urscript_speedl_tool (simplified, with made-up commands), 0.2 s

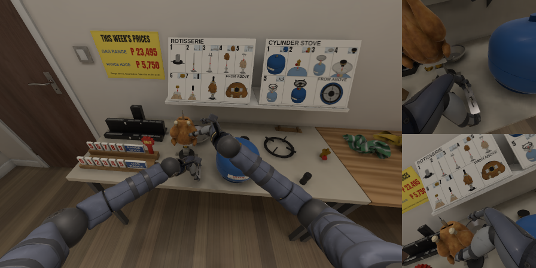R -14 422 528, -76 45 47, 50 -5 87, 87, tips 15 -2 125, 23 98 127, 6 102 126, -10 40 65, -21 39 59. L -15 633 447, 43 90 -2, -1 -1 -100, 67, tips 15 -7 124, 23 -89 125, 7 -89 125, -10 -43 56, -22 -42 51. Base. Head -10 41. Camera 669, 0 66 76, 100 0 0

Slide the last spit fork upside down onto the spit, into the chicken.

right: speedl(in_tool([0.042, -0.049, -0.055, 0.00, 0.23, -0.20]), a=5)
right: rq_move(27)
right: set_thumb([0.000, -0.009, -0.004])
right: set_index([0.000, 0.000, 0.000])
right: set_middle([0.000, -0.011, -0.001])
right: set_ring([0.000, 0.000, 0.006])
right: set_little([0.001, 0.000, 0.007])
left: speedl(in_tool([0.027, 0.015, -0.117, -0.26, 0.34, -0.23]), a=5)
left: rq_move(117)
left: set_thumb([0.000, 0.000, 0.000])
left: set_index([0.000, 0.000, 0.000])
left: set_middle([0.000, 0.000, 0.000])
left: set_ring([0.000, 0.000, 0.000])
left: set_little([0.000, 0.000, 0.000])
set_base([0.000, 0.000, 0.00])
set_head([0.00, 0.00])
